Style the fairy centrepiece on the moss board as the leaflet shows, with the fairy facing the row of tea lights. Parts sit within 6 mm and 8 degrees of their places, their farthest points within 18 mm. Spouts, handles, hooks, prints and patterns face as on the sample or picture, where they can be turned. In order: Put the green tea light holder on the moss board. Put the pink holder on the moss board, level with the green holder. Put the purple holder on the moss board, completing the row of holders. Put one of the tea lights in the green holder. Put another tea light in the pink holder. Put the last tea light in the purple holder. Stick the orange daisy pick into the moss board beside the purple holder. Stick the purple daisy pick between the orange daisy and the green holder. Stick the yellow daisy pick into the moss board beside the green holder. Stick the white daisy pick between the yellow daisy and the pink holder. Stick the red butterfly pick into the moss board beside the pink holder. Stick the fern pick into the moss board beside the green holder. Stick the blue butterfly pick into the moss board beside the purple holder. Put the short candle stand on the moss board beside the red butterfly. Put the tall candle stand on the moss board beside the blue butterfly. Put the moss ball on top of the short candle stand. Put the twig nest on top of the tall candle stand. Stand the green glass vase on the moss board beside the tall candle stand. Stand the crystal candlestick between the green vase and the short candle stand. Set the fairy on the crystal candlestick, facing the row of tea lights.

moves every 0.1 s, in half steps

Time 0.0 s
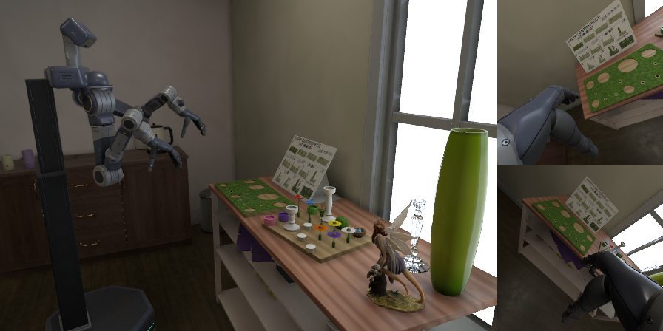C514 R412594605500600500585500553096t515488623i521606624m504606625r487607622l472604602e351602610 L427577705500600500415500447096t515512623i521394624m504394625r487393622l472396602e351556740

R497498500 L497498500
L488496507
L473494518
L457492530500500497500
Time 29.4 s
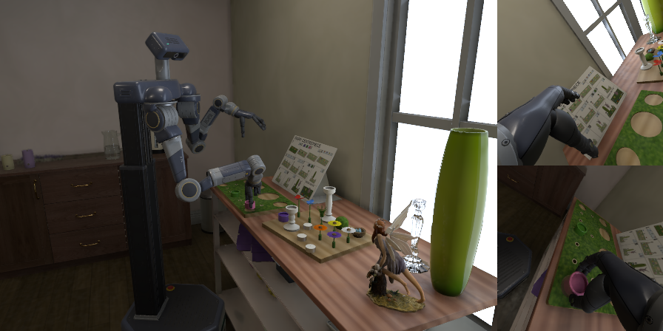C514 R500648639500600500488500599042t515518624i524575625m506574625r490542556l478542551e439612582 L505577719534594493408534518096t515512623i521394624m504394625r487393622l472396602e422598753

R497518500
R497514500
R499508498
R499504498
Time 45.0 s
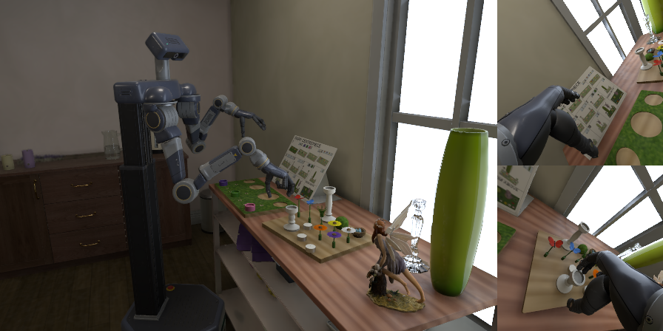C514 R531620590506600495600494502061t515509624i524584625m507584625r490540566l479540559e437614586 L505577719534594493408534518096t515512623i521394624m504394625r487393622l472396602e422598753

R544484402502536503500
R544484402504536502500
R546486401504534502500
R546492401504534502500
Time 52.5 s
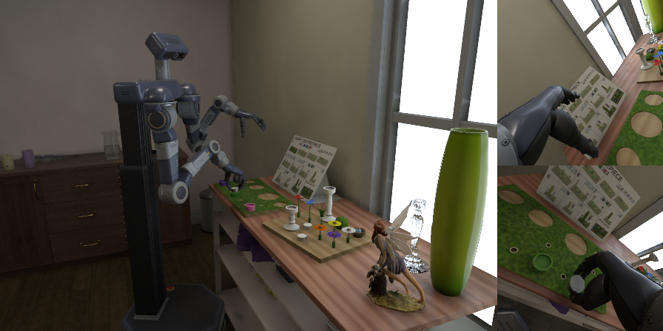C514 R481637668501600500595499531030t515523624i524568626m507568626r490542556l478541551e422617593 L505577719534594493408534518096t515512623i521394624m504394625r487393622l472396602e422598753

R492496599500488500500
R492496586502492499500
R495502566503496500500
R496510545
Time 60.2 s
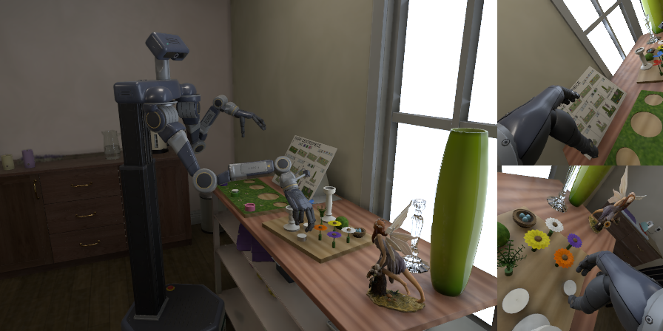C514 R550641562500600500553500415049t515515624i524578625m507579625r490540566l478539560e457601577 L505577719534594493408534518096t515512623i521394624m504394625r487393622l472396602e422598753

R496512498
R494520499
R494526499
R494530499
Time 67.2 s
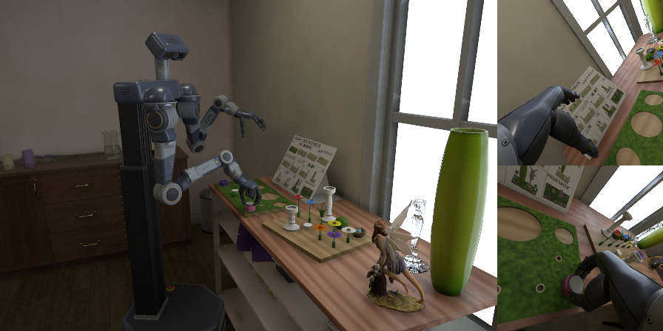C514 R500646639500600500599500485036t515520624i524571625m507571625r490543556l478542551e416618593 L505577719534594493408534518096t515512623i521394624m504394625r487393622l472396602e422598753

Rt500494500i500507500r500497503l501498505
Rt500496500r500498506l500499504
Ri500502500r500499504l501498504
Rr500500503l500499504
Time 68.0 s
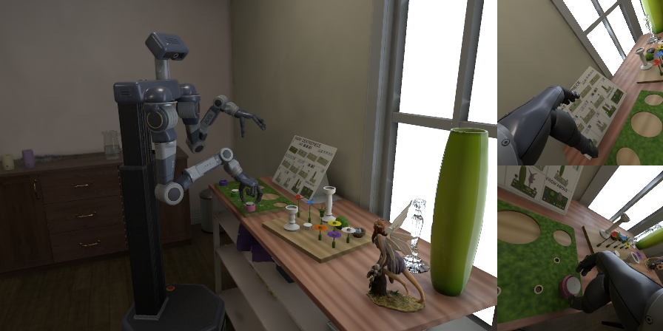C514 R500642639500600500599500485049t515515624i524578625m507579625r490540563l479539559e419617593 L505577719534594493408534518096t515512623i521394624m504394625r487393622l472396602e422598753

R524448475500506500500r500500502e552494483
R550454453500516500500r500500502
R566462438500524500500
R571466434500530500500
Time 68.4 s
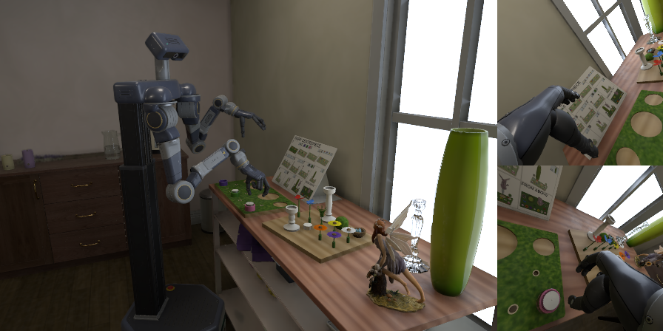C514 R510632630500600500597500475049t515515624i524578625m507579625r490540566l478539559e432615589 L505577719534594493408535518096t515512623i521394624m504394625r487393622l472396602e422598753

R571468432500534500500
R571468432500534500500
R571468432499534498500
R571470432499534498500
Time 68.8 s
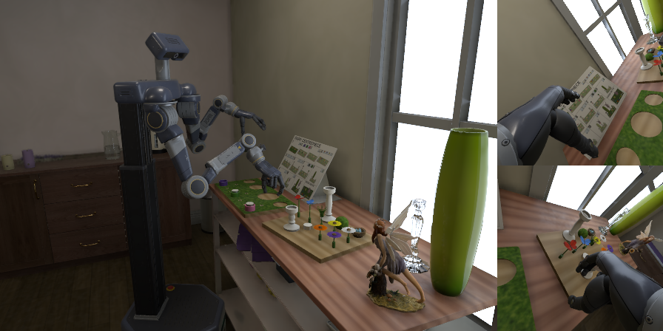C514 R526625615500600500587500451049t515515624i524578625m507579625r490540566l478539559e447610586 L505577719534594493408535518096t515512623i521394624m504394625r487393622l472396602e422598753

R571472432500534500500e563462488
R572474433502534499500e563458488
R573484430499534498500
R573496430499534498500
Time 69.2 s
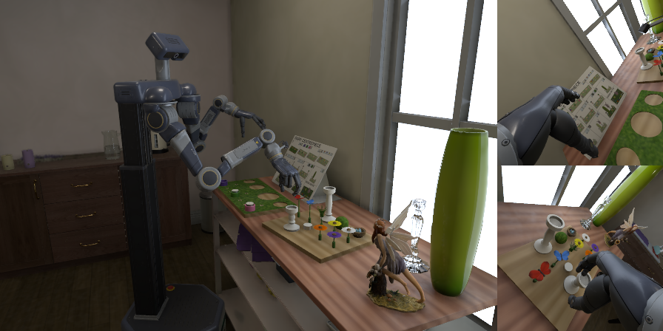C514 R543620601500600500571500430049t515515624i524578625m507579625r490540566l478539559e461601584 L505577719534594493408535518096t515512623i521394624m504394625r487393622l472396602e422598753

R569518436499532498500
R560544443499530498500
R545560456500522497500
R527566472500512497500
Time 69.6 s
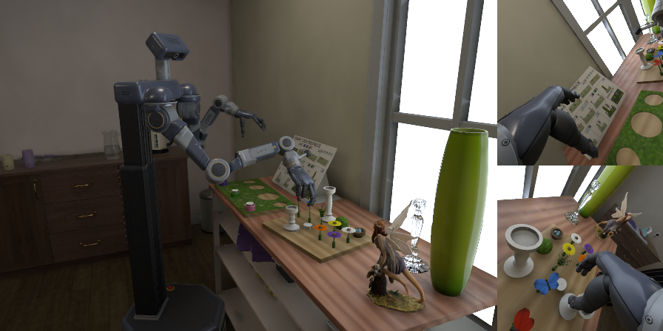C514 R557629588500600500554500416049t515515624i524578625m507579625r490540566l478539559e468594586 L505577719534594493408534518096t515512623i521394624m504394625r487393622l472396602e422598753

R512562486
R502550493
R500534497
R499518498
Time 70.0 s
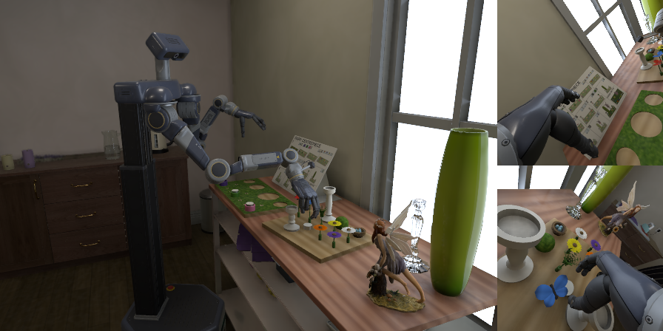C514 R559640586500600500552500415049t515515624i524578625m507579625r490540566l478539559e468595587 L505577719534594493408535518096t515512623i521394624m504394625r487393622l472396602e422598753

R499508498
hold
hold
R497498500
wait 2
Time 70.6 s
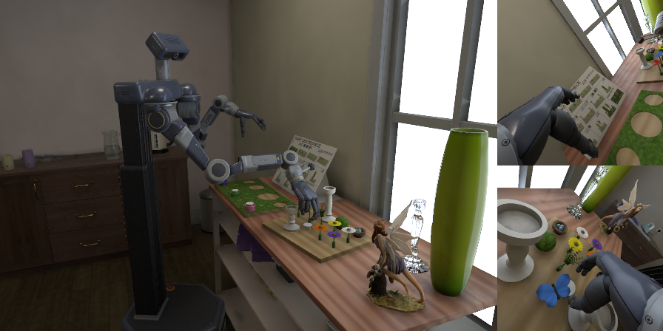C514 R559641586500600500553500415049t515515624i524578625m507579625r490540566l478539559e468595587 L505577719534594493408534518096t515512623i521394624m504394625r487393622l472396602e422598753

R496508498
R496518498
R496524498
R497526500
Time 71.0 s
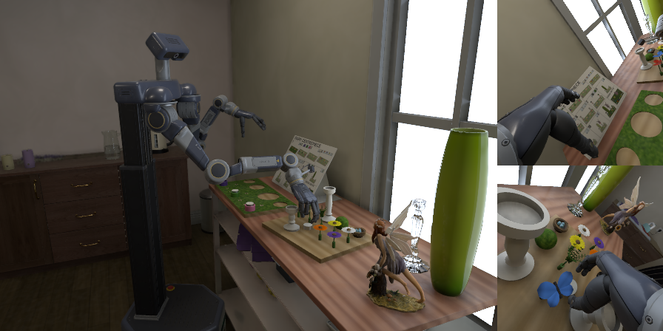C514 R559644586500600500553500415049t515515624i524578625m507579625r490540566l478539559e467595588 L505577719534594493408534518096t515512623i521394624m504394625r487393622l472396602e422598753

R497528500501502502500
R497528500
R497520500500500500500
R497512500
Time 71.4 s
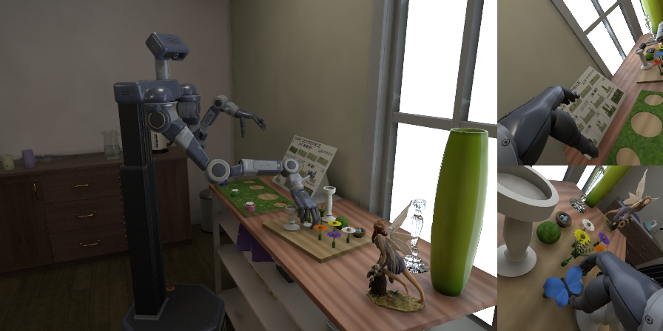C514 R558650586500600500552500415049t515515624i524578625m507579625r490540566l478539559e468595589 L505577719534594493408534518096t515512623i521394624m504394625r487393622l472396602e422598753

R497506500
hold
hold
hold
Rt500509500i500491500m500491500
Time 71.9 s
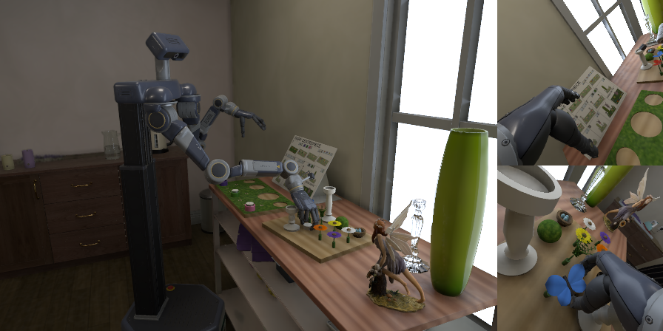C514 R558651586500600500552500415049t515515624i524578625m507579625r490540566l478539559e468596589 L505577719534594493408534518096t515512623i521394624m504394625r487393622l472396602e422598753

Rt500512500i500488500m500488500
Rt500512500i500488500m500488500
Rt500506500i500494500m500494500
Rt500502499i499498499m500499499
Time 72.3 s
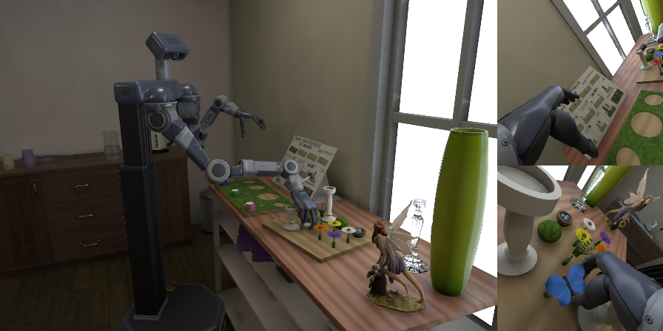C514 R558651586500600500552500415032t515522625i524569626m507568626r490540566l478539559e468596589 L505577719534594493408534518096t515512623i521394624m504394625r487393622l472396602e422598753

Rt501507498i499497499m499498498r500500499l500500499
Rt501512497i499495498m499496498r500500497l501500497
Rt501513497
R498494497i499493499m500494499r500500497l501501497
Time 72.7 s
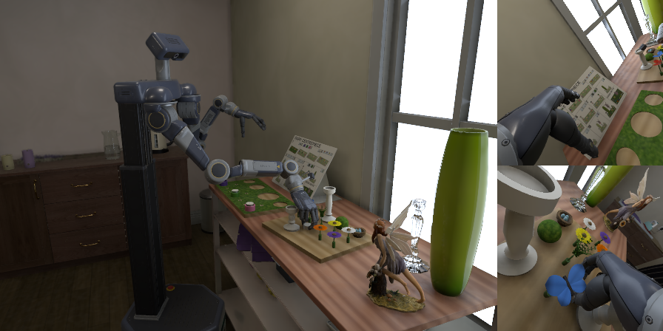C514 R558651586500600500552500415030t515524624i524569625m506569625r490540563l479539557e468596589 L505577719534594493408534518096t515512623i521394624m504394625r487393622l472396602e422598753

R498484497i499493499r500500497l501501497
R497472500
R497462500r500500497l500500498
R499448498m500495498r500500497l500500498e506490488
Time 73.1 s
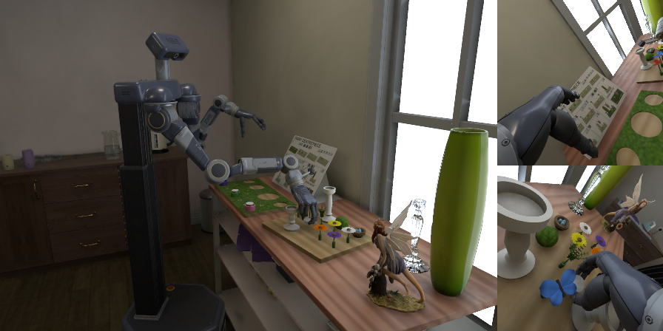C514 R558644586500600500552500415030t515524624i524569626m506568626r491540560l479540554e467595588 L505577719534594493408534518096t515512623i521394624m504394625r487393622l472396602e422598753

R499434498
R499420498
R497408500r499501498l500501499
R497408500
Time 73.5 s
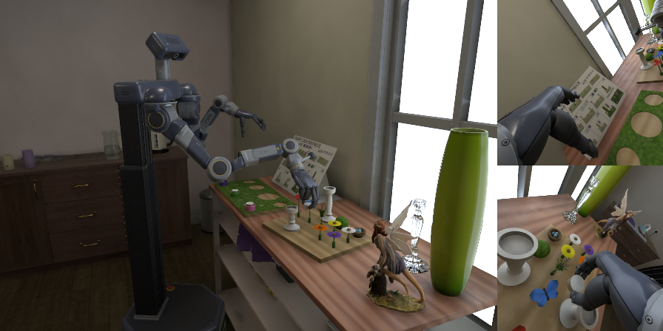C514 R558626586500600500552500415030t515524624i524569626m506568625r490540558l479540552e470592586 L505577719534594493408534518096t515512623i521394624m504394625r487393622l472396602e422598753

R497416500
R496434498r500501499l500501499
R498452497
R499470498
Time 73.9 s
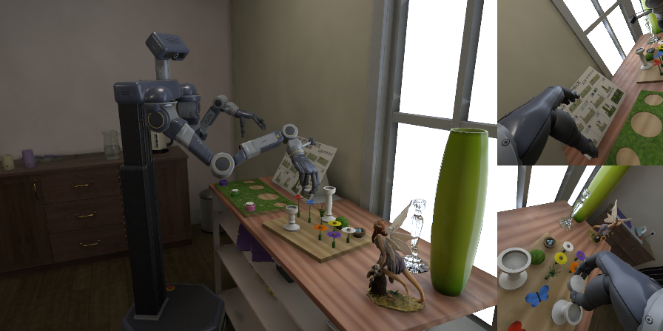C514 R558613586500600500552500415030t515524624i524569626m506568625r490541557l478542551e473588585 L505577719534594493408534518096t515512623i521394624m504394625r487393622l472396602e422598753

Ri499493498r500502499
hold
hold
B500500504
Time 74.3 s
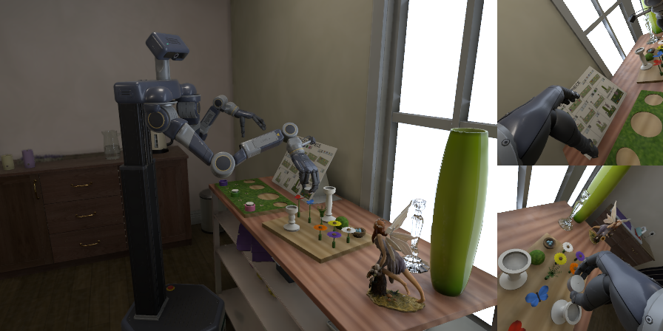C514 R558613586500600500552500415030t515523624i524568625m506568625r490543556l478542551e474588585 L505577719534594493408534518096t515512623i521394624m504394625r487393622l472396602e422598753

B500500514
B500500530
B500500544
B500500556
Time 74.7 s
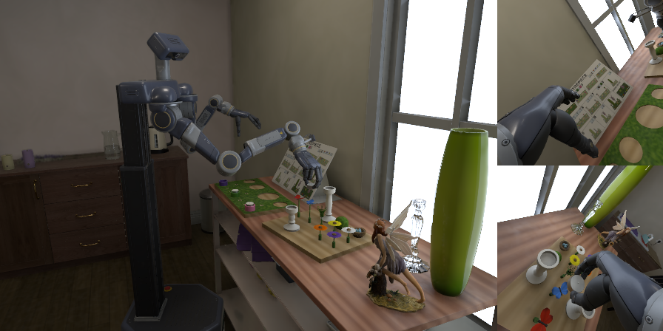C514 R564613603500600500561500421030t515523624i524568625m506568625r490543556l478542551e479588592 L497577729534594497406534509096t515512623i521394624m504394625r487393622l472396602e413598754

B500501564
B500501568
B500500569
B500500566
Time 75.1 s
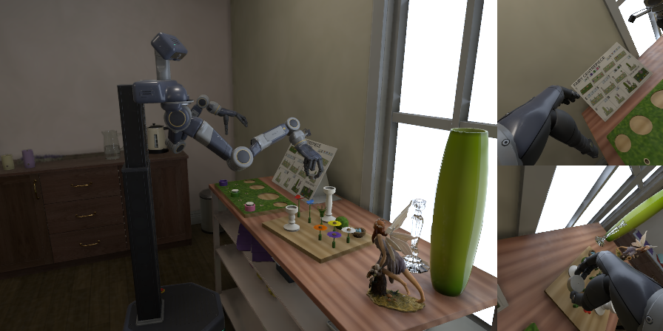C514 R571613639500600500576500435030t515523624i524568625m506568625r490543556l478542551e489588609 L479577749534594504407534489096t515512623i521394624m504394625r487393622l472396602e392598755

B500500559
B500500548
B500500535
B500500521
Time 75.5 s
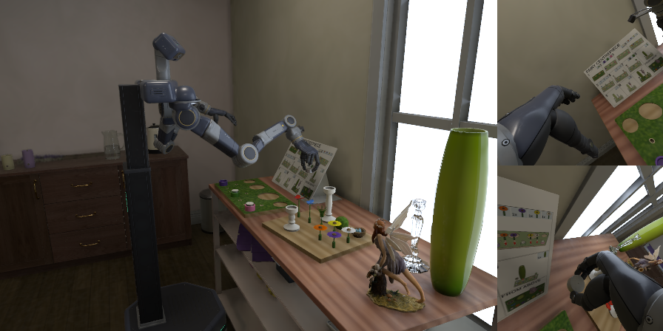C514 R571613662500600500584500446030t515523624i524568625m506568625r490543556l478542551e495588624 L465577758534594508409535476096t515512623i521394624m504394625r487393622l472396602e376598753

hold
hold
R499498496
hold
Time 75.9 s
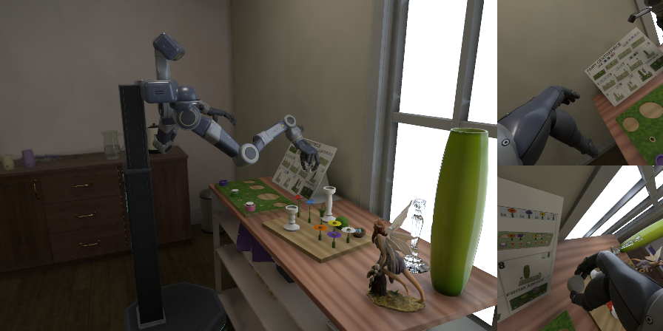C514 R571613663500600500584500446030t515523624i524568625m506568625r490543556l478542551e495588625 L465577758533594509409534476096t515512623i521394624m504394625r487393622l472396602e375598753

hold
hold
hold
hold
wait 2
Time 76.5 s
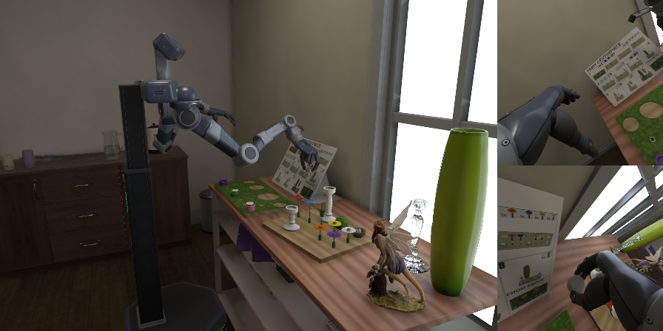C514 R571613663500600500584500446030t515523624i524568625m506568625r490543556l478542551e495588625 L465577758533594509409534476096t515512623i521394624m504394625r487393622l472396602e375598753

R499488498t500511498
R499478498
R497466500
R490460503
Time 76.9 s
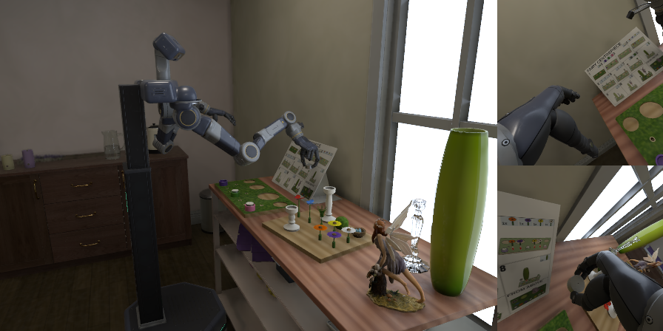C514 R571607663500600500584500446030t514523624i524568625m506568625r490543556l478542551e496586625 L465577758533594509409534476096t515512623i521394624m504394625r487393622l472396602e375598753

R468472517500496500500
R445492534500490500500
R429510546500480500500
R420520550500472500500
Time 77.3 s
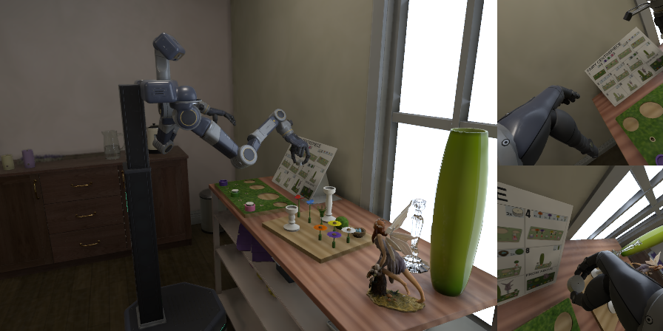C514 R558607672500600500590500456030t514523624i524568625m506568625r490543556l478542551e493590627 L464577758533594509409534476096t515512623i521394624m504394625r487393622l472396602e375598753

R423522548500468500500
R429522546500466500500
R431522544501464502500
R431520542500464503500e477522490
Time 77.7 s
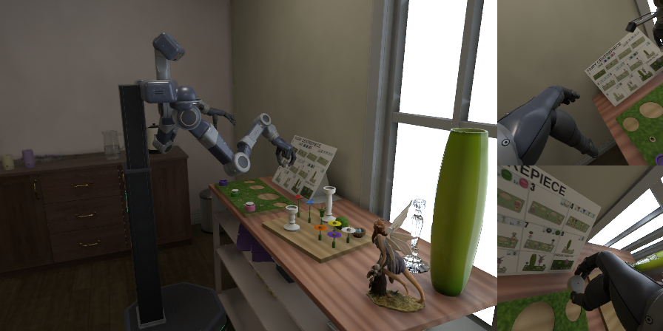C514 R542612682500600500598500481030t514523624i524568625m506568625r490543556l478542551e486598626 L464577758533594509409534476096t515512623i521394624m504394625r487393622l472396602e375598753

R431520542500464500500e480520490
R432520543500464500500
R431520544501464502500
R431520544501464502500
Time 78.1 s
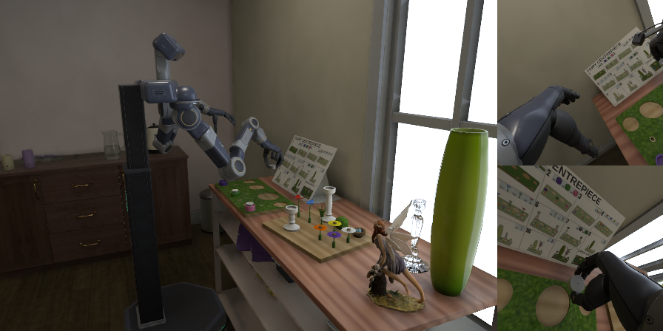C514 R527616692500600499600500509030t514523624i524568625m506568625r490543556l478542551e481602624 L464577758533594509409534476096t515512623i521394624m504394625r487393622l472396602e375598753

R431520544500466500500
R431520542500466500500
R431520542500464500500
R432520543500464500500
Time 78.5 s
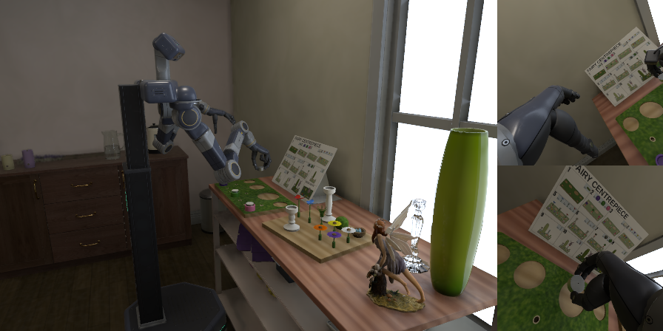C514 R512621702500600499594500535030t514523624i524568625m506568625r490543556l478542551e476606624 L464577759533594509409534476096t515512623i521394624m504394625r487393622l472396602e375598753

R431520544501464502500
R431518542501464502500
R431520542500464500500e494502502
R431520544500466500500
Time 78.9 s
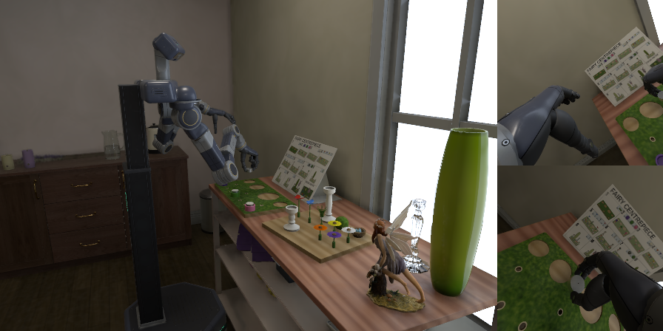C514 R497626712500600499580500559030t514523624i524568625m506568625r490543556l478542551e473607625 L464577759533594509409534476096t515512623i521394624m504394625r487393622l472396602e375598753

R432520543503466500500
R432520543503464500500
R431518542500464500500
R430518543500464500500
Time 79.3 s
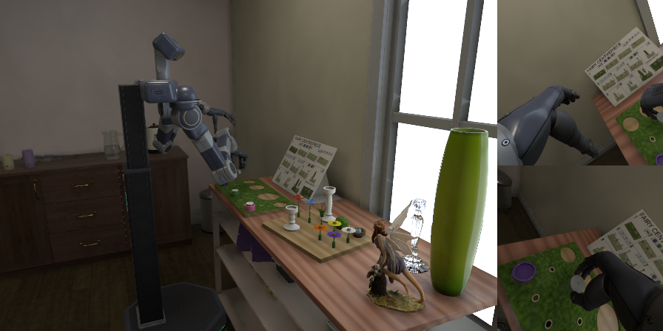C514 R482630722501600499561501579030t514523624i524568625m506568625r490543556l478542551e472607628 L464577758533594509409534476096t515512623i521394624m504394625r487393622l472396602e375598753

R428520547501466502500
R428522547501468502500t502512498
R432522543502474499500
R442522536502484499500
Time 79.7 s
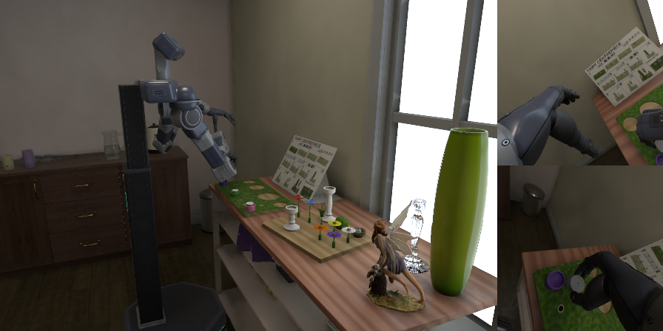C514 R466635733501600499543500590030t514523624i524568625m506568625r490543556l478542551e471605634 L464577759533594509409534476096t515512623i521394624m504394625r487393622l472396602e375598753

R456522525501492502500e498492521
R474520515501496502500
R486516505
R494510499
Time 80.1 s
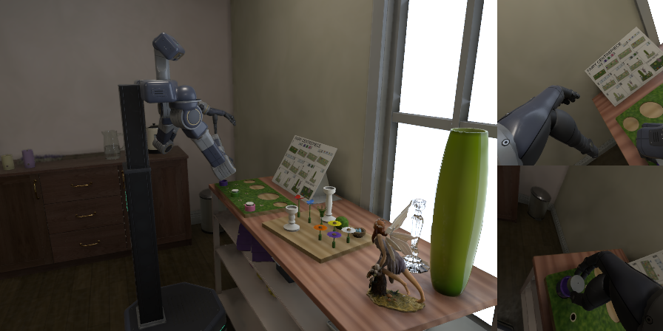C514 R461640736500600499540501592030t514523624i524568625m506568625r490543556l478542551e470604637 L464577759533594509409534476096t515512623i521394624m504394625r487393622l472396602e375598753

R498504497
hold
hold
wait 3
R500506500
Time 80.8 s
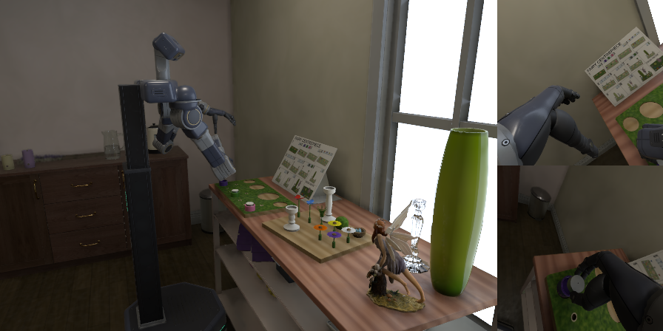C514 R461640736500600499540500592030t514523624i524568625m506568625r490543556l478542551e470605637 L464577759533594509409534476096t515512623i521394624m504394625r487393622l472396602e375598753

R498516501
R498520501
R499520498
R498516497
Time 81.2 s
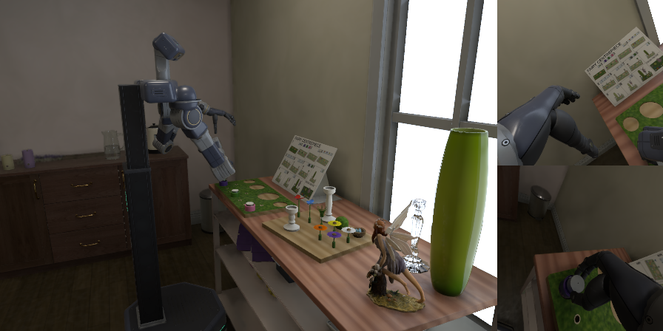C514 R461644737500600499540500592030t514523624i524568625m506568625r490543556l478542551e469605637 L464577759533594509409534476096t515512623i521394624m504394625r487393622l472396602e375598753

R498512497
hold
R500500497
hold
hold
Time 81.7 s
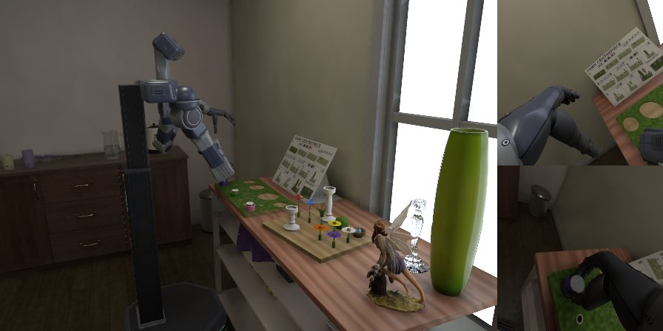C514 R461646736500600499540500592030t514523624i524568625m506568625r490543556l478542551e469606636 L464577759533594509409534476096t515512623i521394624m504394625r487393622l472396602e375598753

hold
Rt501506499i499497499m500498499
Rt500501500i500499500m500499500
Rt500498500i500502500m500502500
Rt500497500i500503500m500503500
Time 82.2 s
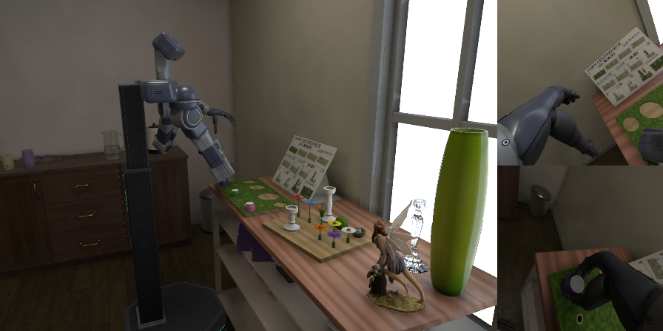C514 R461646736500600499540500592033t514521625i524570625m506569625r490543556l478542551e469606636 L464577759533594509409534476096t515512623i521394624m504394625r487393622l472396602e375598753

Rt500497500i500504500m500504500
R499498498t500493500i500508500m500509500r500499502l500499501
Rt500494500i500507500r500497503l500498504
Rr500498506l500499503
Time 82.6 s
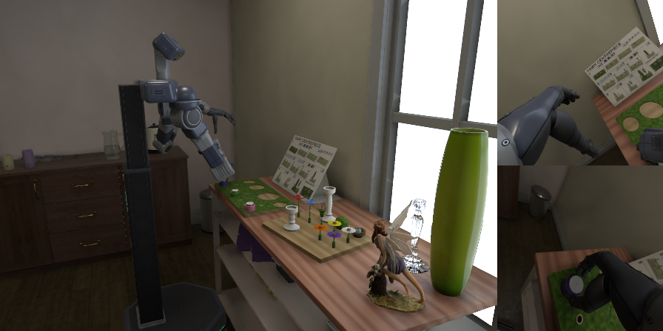C514 R461646736500600499540500592048t514515625i524577625m506578625r490541558l478540553e469606636 L464577759533594509409534476096t515512623i521394624m504394625r487393622l472396602e375598753

Rt501499500i500502500r500499504l501499505
hold
R499494498r500501504l500500503
R499482498l500500502
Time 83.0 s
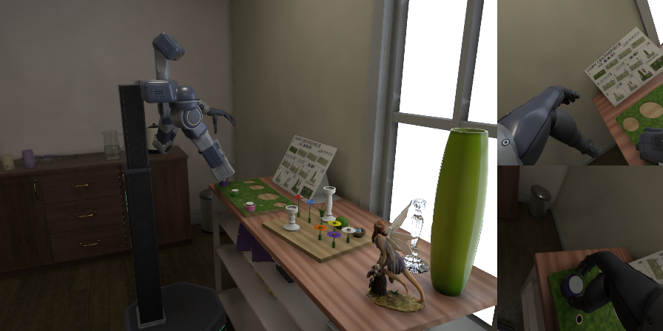C514 R461645737500600499540500592049t515515625i524578625m506579625r490541563l478540557e469605636 L464577759533594509409534476096t515512623i521394624m504394625r487393622l472396602e375598753

R499468498r500500502l500500502
R499458496r500500502
R499456496r500499501
R499462498l500499501
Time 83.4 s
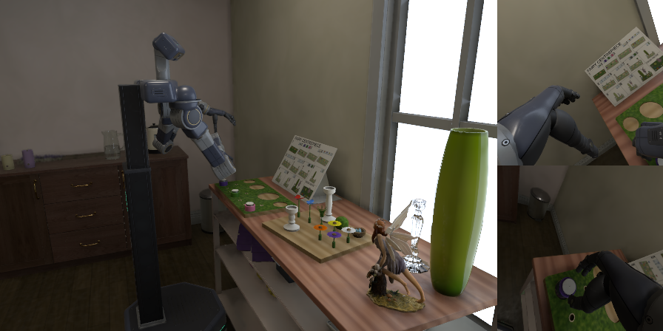C514 R461637736500600500540500592049t515515625i524578625m506579625r490541565l479540559e470604638 L464577759533594509409534476096t515512623i521394624m504394625r487393622l472396602e375598753

R499474498r500499501
hold
hold
hold
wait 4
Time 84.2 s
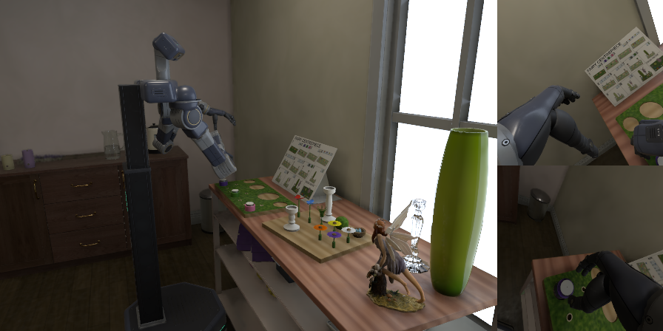C514 R461635736500600499540500592049t515515625i524578625m506579625r490540566l478539560e471603639 L464577759533594509409534476096t515512623i521394624m504394625r487393622l472396602e375598753

B500496500
B500486500
B500472500
B500458500
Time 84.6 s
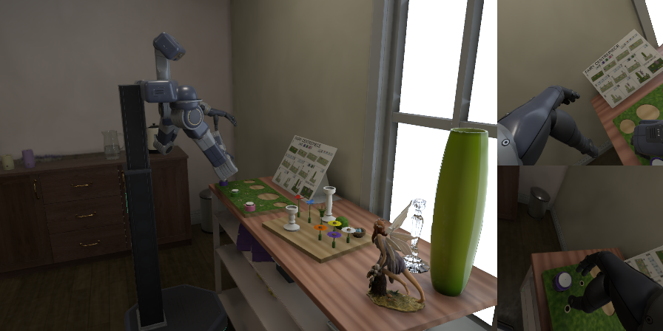C514 R464635730500600499540501592049t515515625i524578625m506579625r490540566l478539560e473604633 L467577752534594508409535476096t515512623i521394624m504394625r487393622l472396602e377598747

B500448500
B501443501
B501443501
B500447500
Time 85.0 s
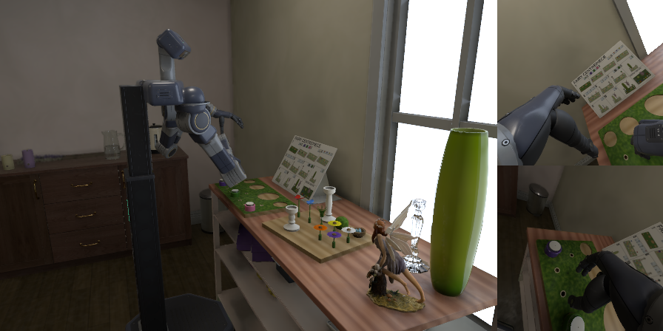C514 R474634705500600500540500592049t515515625i524578625m506579625r490540566l478539560e482604610 L477577727533594509409534476096t515512623i521394624m504394625r487393622l472396602e386598725

B500456500
B500468500
B500482500
hold
